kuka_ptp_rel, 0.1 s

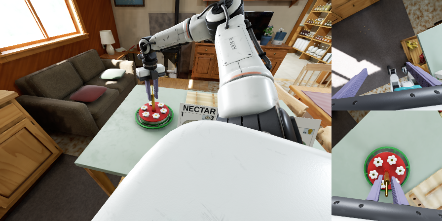R joints -36 121 11 77 -58 70 27, 442 -550 140, 0 0 -100, -53 -85 0, 28. L joints 145 24 -124 73 -42 99 -141, 464 176 409, 0 0 -100, 0 -100 0, 128. Torso joints 397. Base. Head -62 40. Camera 110 -75 526, 36 -68 -64, -88 -47 0

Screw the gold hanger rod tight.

R: PTP_REL {A1 -0.38, A2 -0.60, A3 1.25, A4 0.11, A5 -1.20, A6 0.67, A7 -10.70}
